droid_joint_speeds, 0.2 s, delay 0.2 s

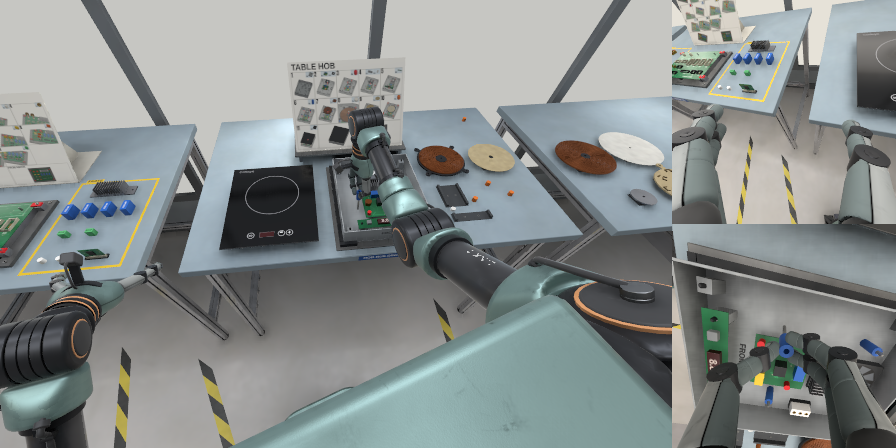R joints 46 8 59 5 -105 -4, 634 -315 952, 0 -1 -100, 100 -1 0, 5, tips 0 -12 145, 12 10 146, -12 10 146. L joints -6 15 139 0 -80 91, 508 294 1067, 80 13 -59, -2 -97 -24, 126, tips 0 75 145, 12 -74 147, -12 -74 147. Torso joints 782. Base. Head -22 52. Camera 123 -29 1537, 57 -23 -79, -37 -93 0

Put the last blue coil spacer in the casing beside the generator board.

[-0.17, 0.02, 0.21, 0.06, 0.10, 0.02, 1.00, 0.000, 0.000, 0.000, 0.000, 0.000, 0.000, 0.000, 0.000, 0.000, 0.00, 0.01, 0.00, 0.00, 0.00, 0.01, 0.00, 0.000, 0.000, 0.000, 0.000, 0.000, 0.000, 0.000, 0.000, 0.000, 0.000, 0.000, 0.000, 0.00, 0.00, 0.00]
